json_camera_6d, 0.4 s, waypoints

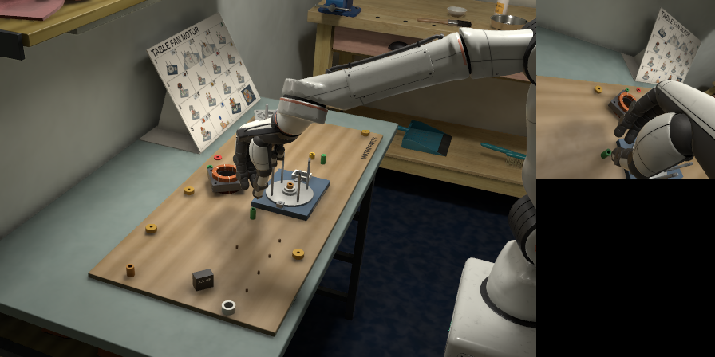R -30 14 1300, -7 84 54, -44 -51 74, 16, tips 21 48 177, 34 85 178, 9 85 178, -14 57 94, -30 56 85. Base. Camera 766, 4 -86 -50
{"arm": {"position": [-0.030, 0.014, 1.300], "rotation": [-0.895, 0.190, -0.405, -0.442, -0.513, 0.736], "gripper": 0.016, "thumb": [0.021, 0.048, 0.177], "index": [0.034, 0.085, 0.178], "middle": [0.009, 0.085, 0.178], "ring": [-0.014, 0.057, 0.094], "little": [-0.030, 0.056, 0.085]}, "base": [0.000, 0.000, 0.000]}

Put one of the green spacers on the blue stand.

{"arm": {"position": [-0.030, 0.035, 1.312], "rotation": [-0.894, 0.190, -0.406, -0.443, -0.513, 0.736], "gripper": 0.016, "thumb": [0.021, 0.048, 0.177], "index": [0.034, 0.085, 0.178], "middle": [0.009, 0.086, 0.178], "ring": [-0.014, 0.057, 0.094], "little": [-0.030, 0.056, 0.084]}, "base": [0.000, 0.000, -0.001]}
